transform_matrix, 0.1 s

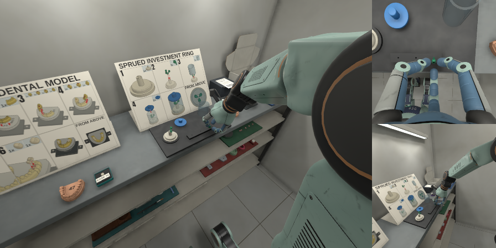R 416 -178 48, 45 1 -89, -44 -87 -23, 17, tips 0 -17 146, 14 8 146, -15 8 146. Base. Camera 79 165 462, 64 -40 -66, -53 -85 0
matrix: 0.776 -0.439 0.452 0.416 -0.497 -0.867 0.011 -0.178 0.388 -0.233 -0.892 0.048; gripper: 0.017; thumb: 0.000 -0.017 0.146; index: 0.014 0.008 0.146; middle: -0.015 0.008 0.146
base: 0.000 0.000 0.000

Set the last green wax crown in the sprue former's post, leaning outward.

matrix: 0.776 -0.440 0.453 0.417 -0.497 -0.867 0.010 -0.177 0.388 -0.233 -0.892 0.046; thumb: 0.000 -0.016 0.146
